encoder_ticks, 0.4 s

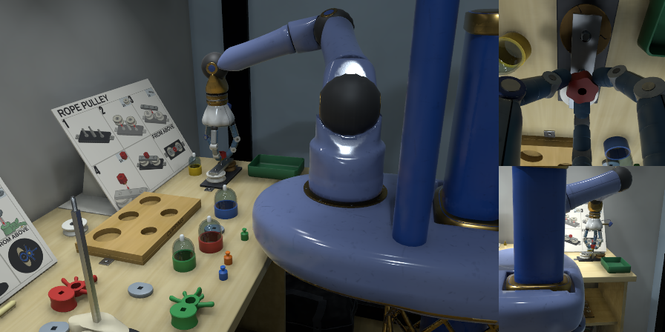R joints -99 -69 -107 97 -71 72 -146, 454 -297 76, 0 -1 -100, -91 42 0, 25, tips 0 -20 145, 18 10 146, -18 10 146. Torso joints 589. Base. Camera -30 780 494, 32 -87 -36, -94 -33 -3
927,1261,828,3151,1241,2863,387,25,0,-20,145,18,10,146,-18,10,146,589,0,0,2048

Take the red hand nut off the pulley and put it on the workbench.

944,1284,838,3180,1257,2862,448,10,0,-14,143,7,6,141,-8,6,141,589,0,0,2048
